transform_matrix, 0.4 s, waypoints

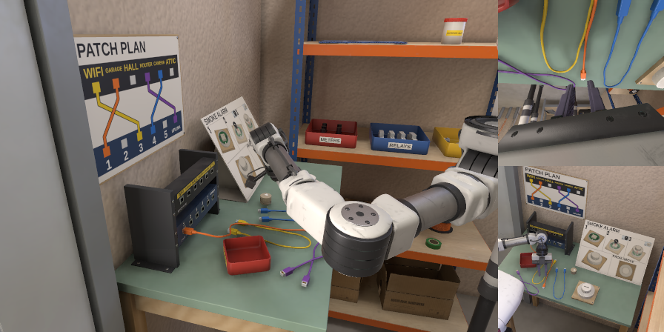R 616 -49 974, -40 -21 -89, 48 -88 0, 24. Camera 476 733 1407, 32 -87 -37, -94 -35 0
matrix: 0.784 0.475 -0.399 0.616 0.425 -0.880 -0.213 -0.049 -0.452 -0.002 -0.892 0.974; gripper: 0.024

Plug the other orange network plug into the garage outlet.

matrix: 0.868 0.227 -0.442 0.596 0.203 -0.974 -0.102 -0.066 -0.453 -0.001 -0.891 0.966
